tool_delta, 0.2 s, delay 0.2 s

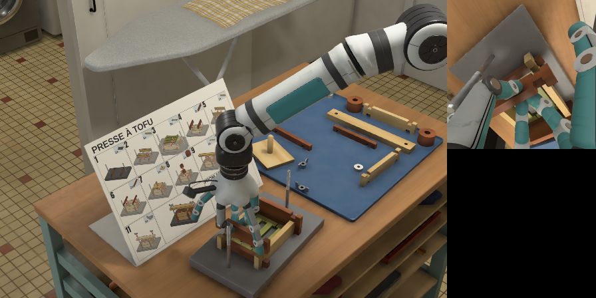R 18 987 1078, 1 100 0, 61 -1 79, 8, tips 0 -11 145, 89 -29 145, 7 10 145, -7 11 145, -89 -29 145. Base. Camera 1086, 0 59 81, 100 1 0

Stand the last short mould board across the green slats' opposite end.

R498498505502499499492t500520486i500500500m493482488r506484490l500500500 B500500500
